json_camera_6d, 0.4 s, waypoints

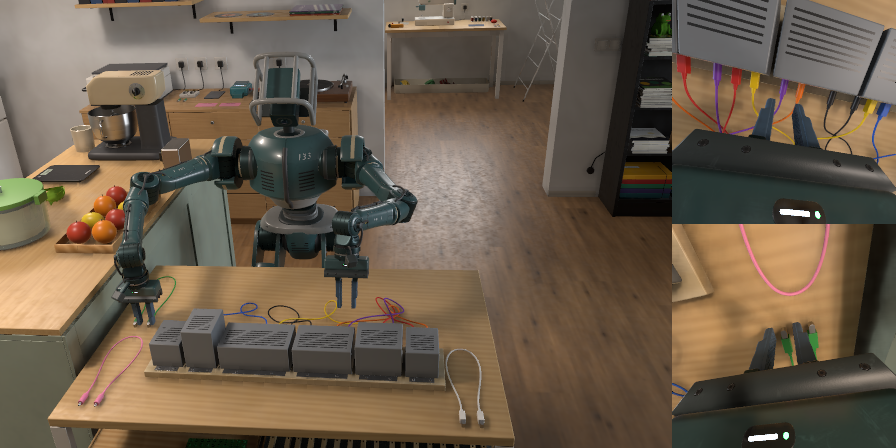R -536 271 1752, 6 89 44, -100 2 9, 25. L 28 204 1602, 0 98 19, -99 -2 12, 25. Base. Camera 1020, -4 -90 -44
{"right": {"position": [-0.536, 0.271, 1.752], "rotation": [-0.075, 0.448, -0.891, -0.995, 0.018, 0.093], "gripper": 0.025}, "left": {"position": [0.028, 0.204, 1.602], "rotation": [-0.118, 0.185, -0.976, -0.993, -0.022, 0.116], "gripper": 0.025}, "base": [0.000, 0.000, 0.000]}

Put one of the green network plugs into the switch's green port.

{"right": {"position": [-0.536, 0.286, 1.759], "rotation": [-0.076, 0.447, -0.891, -0.995, 0.018, 0.093], "gripper": 0.025}, "left": {"position": [0.028, 0.204, 1.602], "rotation": [-0.118, 0.185, -0.976, -0.993, -0.022, 0.116], "gripper": 0.025}, "base": [0.000, 0.000, 0.000]}
